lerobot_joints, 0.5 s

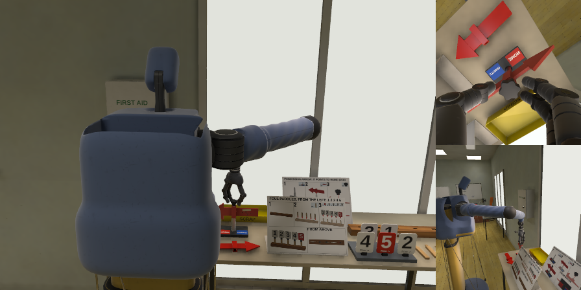R joints 92 45 -108 106 -73 -4 100, 727 -275 206, 1 0 -100, 65 76 1, 48, tips 0 -36 176, 15 35 178, -15 35 178. Torso joints 843. Base. Camera -1218 -273 1040, 97 5 -25, 5 -100 1
{"j1.pos": 91.8, "j2.pos": 45.4, "j3.pos": -107.9, "j4.pos": 105.5, "j5.pos": -73.5, "j6.pos": -3.8, "j7.pos": 100.1, "grip.pos": 32, "thumb_x.pos": 0.0, "thumb_y.pos": -35.7, "thumb_z.pos": 176.2, "index_x.pos": 15.2, "index_y.pos": 34.9, "index_z.pos": 178.4, "middle_x.pos": -15.2, "middle_y.pos": 34.8, "middle_z.pos": 178.3, "t1.pos": 842.6, "forward.pos": 0.0, "left.pos": 0.0, "turn_left.pos": 0.0}

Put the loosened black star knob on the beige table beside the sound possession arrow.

{"j1.pos": 90.2, "j2.pos": 45.6, "j3.pos": -105.3, "j4.pos": 105.5, "j5.pos": -75.3, "j6.pos": -4.5, "j7.pos": 132.6, "grip.pos": 32, "thumb_x.pos": 0.0, "thumb_y.pos": -35.8, "thumb_z.pos": 176.2, "index_x.pos": 15.2, "index_y.pos": 35.0, "index_z.pos": 178.4, "middle_x.pos": -15.2, "middle_y.pos": 34.7, "middle_z.pos": 178.3, "t1.pos": 841.4, "forward.pos": 0.0, "left.pos": 0.0, "turn_left.pos": 0.0}
